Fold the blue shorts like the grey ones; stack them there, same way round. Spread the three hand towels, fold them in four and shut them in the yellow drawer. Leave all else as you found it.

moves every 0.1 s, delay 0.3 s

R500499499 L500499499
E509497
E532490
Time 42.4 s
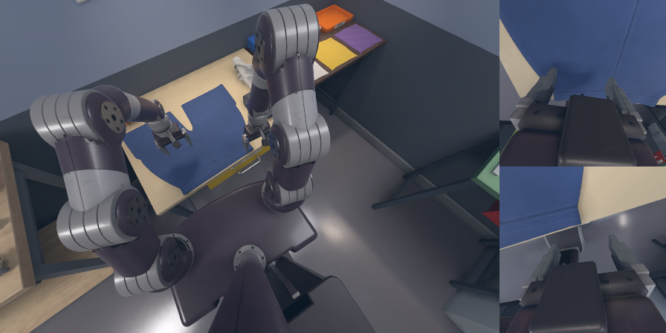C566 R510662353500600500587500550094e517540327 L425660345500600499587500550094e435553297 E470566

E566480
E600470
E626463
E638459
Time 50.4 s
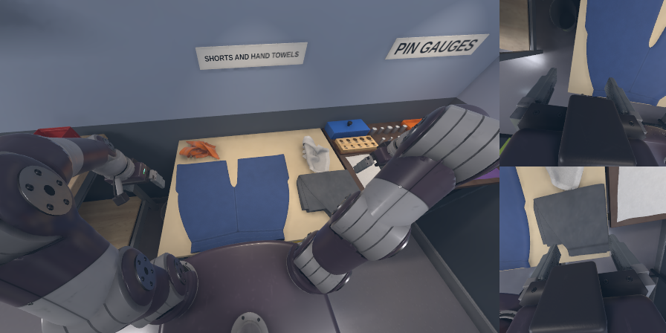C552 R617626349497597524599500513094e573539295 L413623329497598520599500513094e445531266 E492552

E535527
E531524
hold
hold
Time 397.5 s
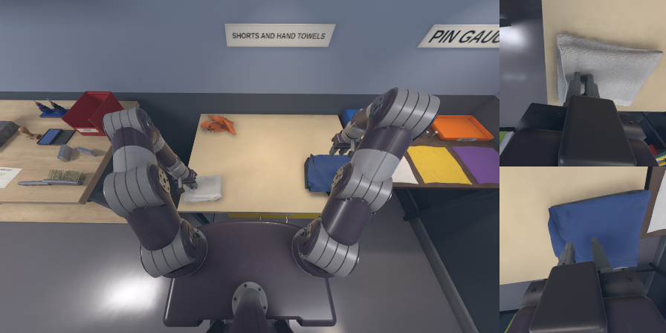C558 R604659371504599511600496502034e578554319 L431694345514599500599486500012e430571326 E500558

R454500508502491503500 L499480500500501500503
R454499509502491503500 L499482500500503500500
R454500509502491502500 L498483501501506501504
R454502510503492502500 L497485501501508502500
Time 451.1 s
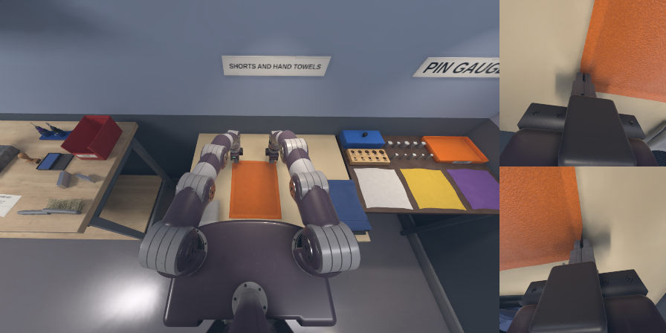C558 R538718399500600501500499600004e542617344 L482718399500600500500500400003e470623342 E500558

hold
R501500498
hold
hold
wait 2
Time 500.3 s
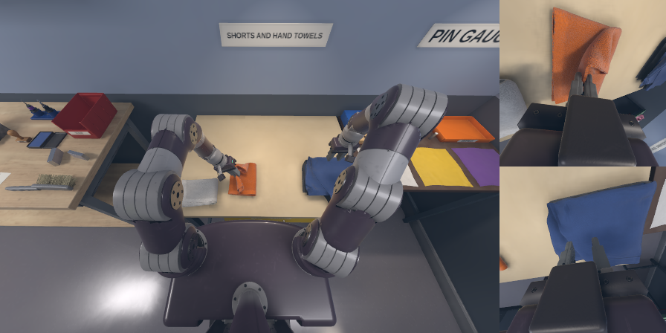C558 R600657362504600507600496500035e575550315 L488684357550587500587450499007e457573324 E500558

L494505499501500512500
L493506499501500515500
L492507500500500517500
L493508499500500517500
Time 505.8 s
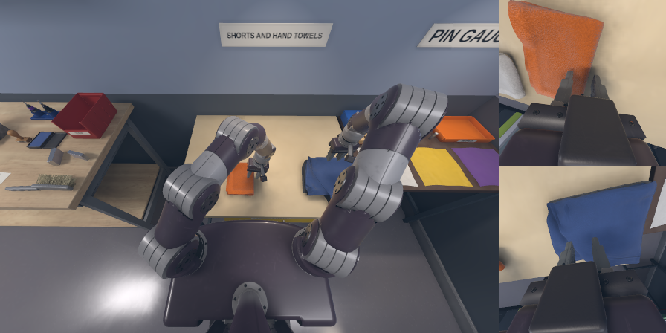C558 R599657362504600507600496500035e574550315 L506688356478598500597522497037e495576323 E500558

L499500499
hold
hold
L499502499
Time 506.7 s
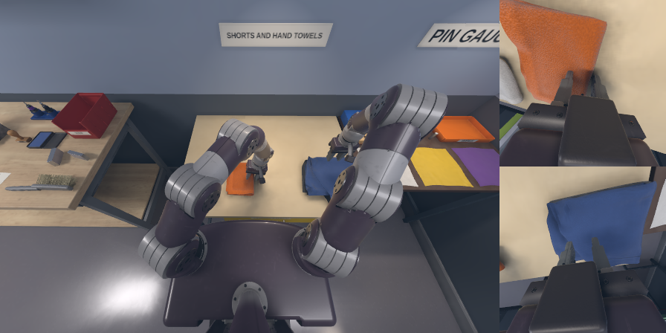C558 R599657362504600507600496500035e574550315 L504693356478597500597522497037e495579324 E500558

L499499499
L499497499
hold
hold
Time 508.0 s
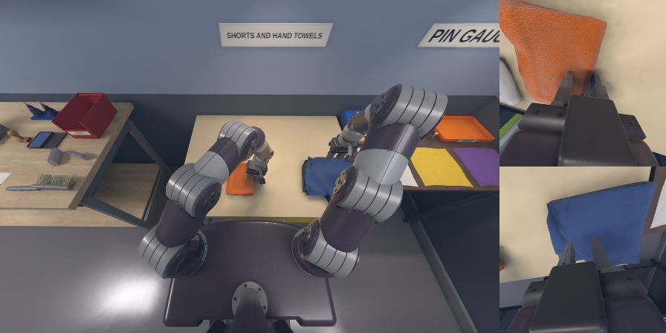C558 R599657362504600507600496500035e574550315 L504694356478597500597522497037e495580324 E500558

hold
L499500499500500499490
L499500499500500499490
L499501499500500500491
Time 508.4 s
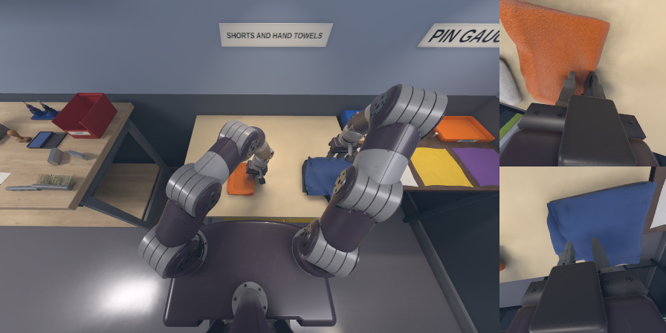C558 R599657363504600507600496500035e574550315 L504694356477597500597523497028e495580324 E500558

L499501498500500500491
hold
L499501498
L499500499500500500494
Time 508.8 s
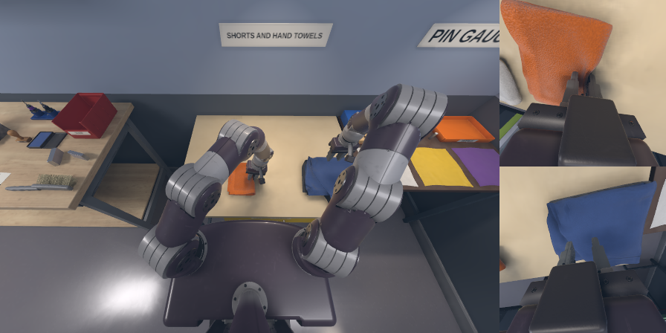C558 R599657363504600507600496500035e574550315 L504694356478597500597522497013e495580324 E500558

hold
L498501498500500500495
L498501498500500500495
L499501499500500500495
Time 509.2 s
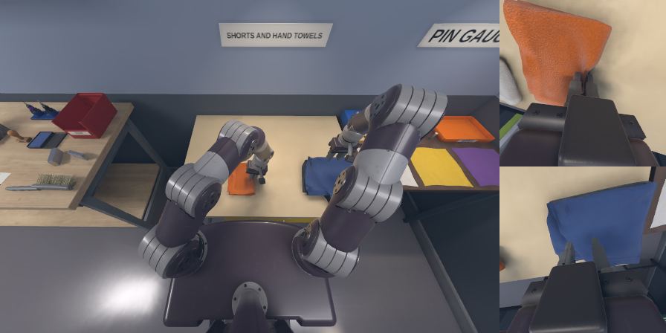C558 R599657363504600507600496500035e574550315 L504693356478597500597522497010e495579324 E500558

hold
hold
hold
L496494499500500499500
L494486499500500498500
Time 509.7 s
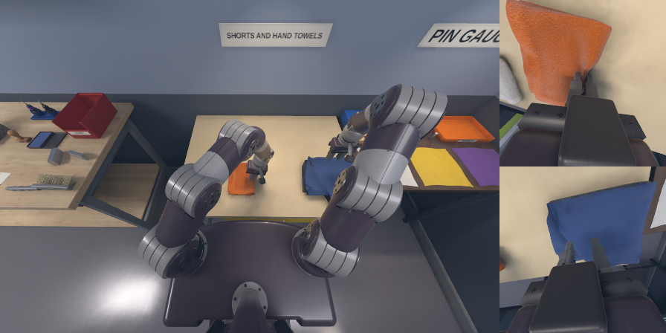C558 R599657363504600507600496500035e574550315 L504693356477597500597523497009e495579324 E500558

L491477499
L489471499500499498500
L486469498500499497500
L484470498500499496500
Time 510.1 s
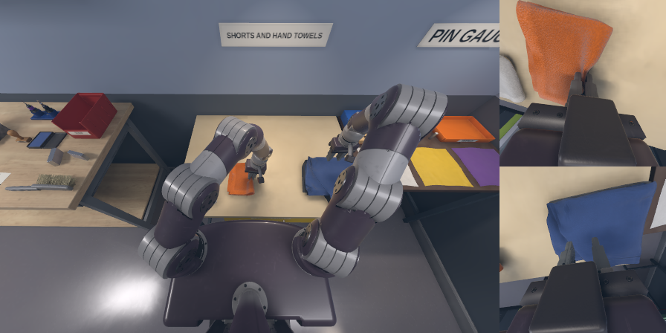C558 R599657362504600507600496500035e574550315 L503689356479598500598521497008e494576323 E500558

L483470498500499495500
L482470497500499495500
L482471497500499496500
L482471497499499496500
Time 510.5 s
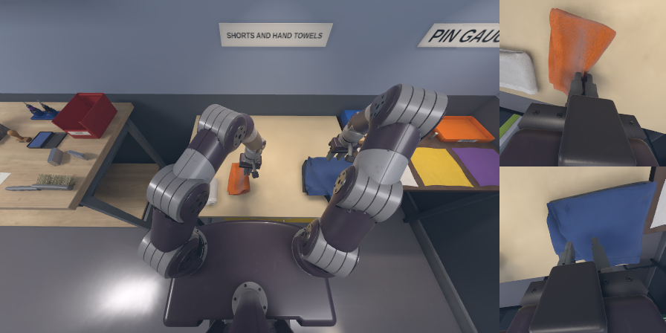C558 R599657362504600507600496500035e574550315 L497677356484599500599516498008e487565320 E500558

L482472497499499495500
L482472497500499495500
L482471497500499495500
L482472497500499495500
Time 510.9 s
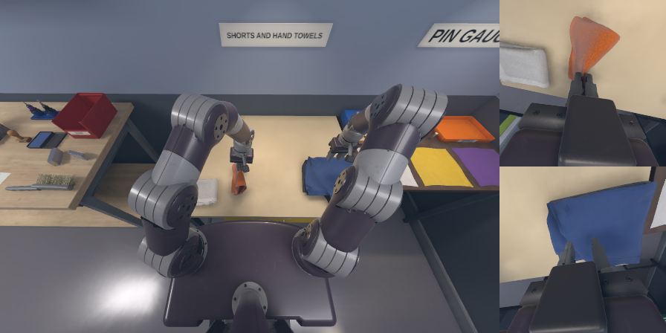C558 R599657362504600507600496500035e575550315 L490665355491600500600509499008e478554316 E500558

L485477497500499495500
L488482498
L493490499500500498500
hold
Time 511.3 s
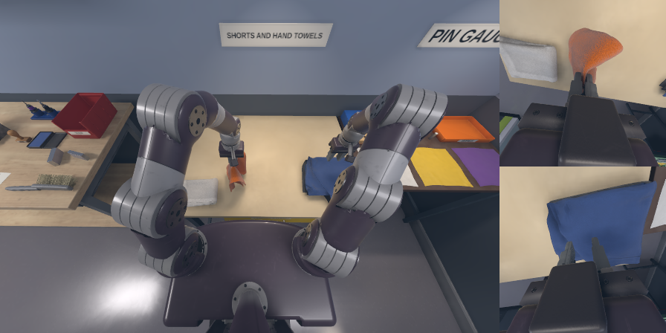C558 R600657362504600507600496500035e575550315 L483653354498600500600502500008e470546309 E500558

L500499499
hold
hold
hold
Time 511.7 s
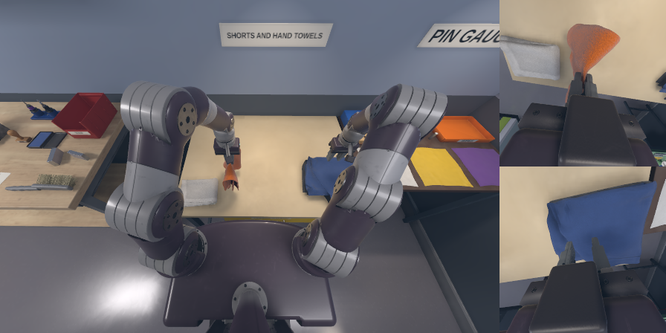C558 R600657363504600507600496500035e575550315 L481650354501600500600499500008e467543307 E500558

hold
hold
hold
hold
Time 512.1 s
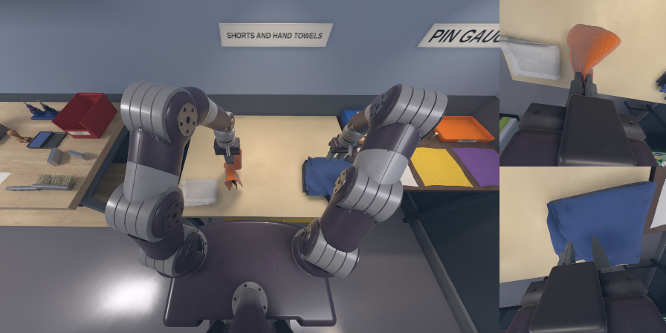C558 R600657363504600507600496500035e575550315 L481650354500600500600500500008e467543307 E500558

hold
B498500500
B490499500
L499499498 B477497501
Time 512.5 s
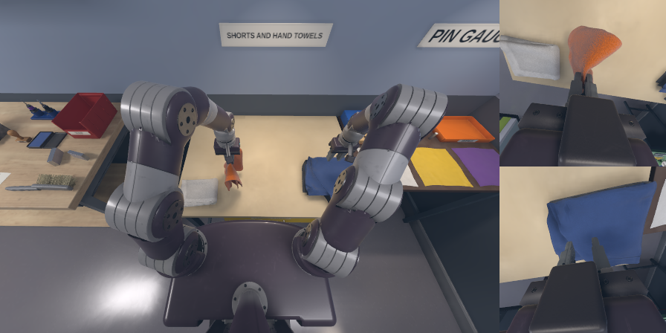C558 R600657362504600507600496500035e575550315 L481650354500600500600500500008e467543307 E500558

B464496501
B453495501
B444494501
B438492502
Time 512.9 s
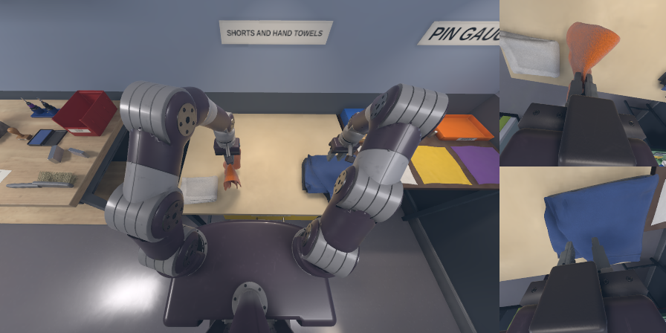C558 R600658361504600506600496500035e575550314 L481651352501600499600499500008e467543306 E500558

B436492502
B435492502
B436493501
B441493501
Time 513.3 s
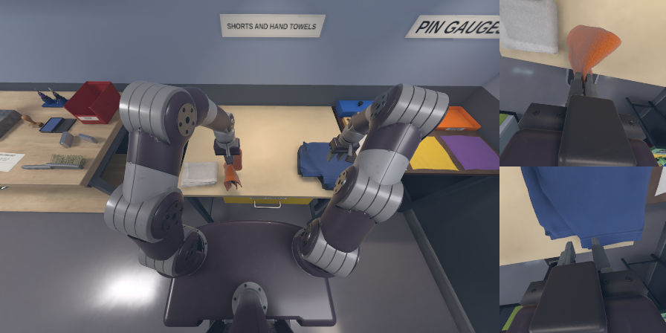C558 R600657362504600507600496500035e574550318 L481650353501600500600499500008e467543310 E500558

B448494501
B458495501
B469497501
B482498501
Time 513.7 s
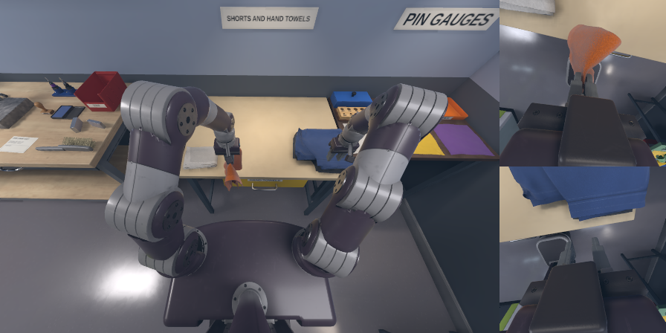C558 R600657363504600507600496500035e574550319 L481650354500600500600500500008e467543311 E500558

hold
hold
hold
hold
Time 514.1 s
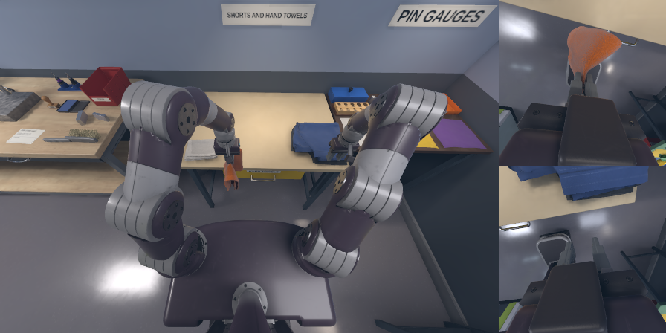C557 R599657363504600507600496500035e575550317 L481650355500600500600500500008e467543309 E500558

hold
hold
hold
hold
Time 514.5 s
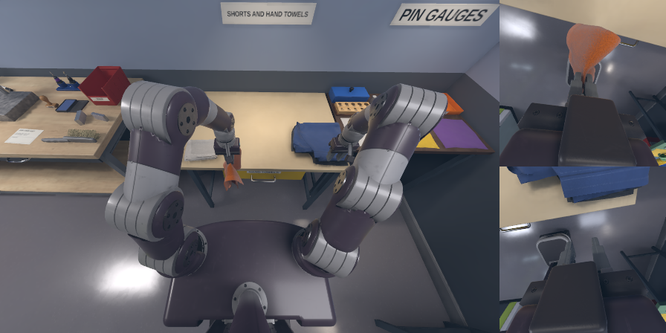C558 R599657362504600506600496500035e575550315 L481650354500600500600500500008e467543306 E500558

hold
hold
hold
hold
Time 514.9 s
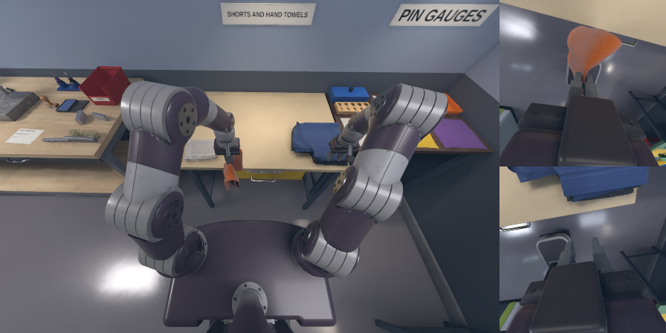C558 R600657363504600507600496500035e575550315 L481650354500600500600500500008e467543307 E500558

hold
hold
hold
hold
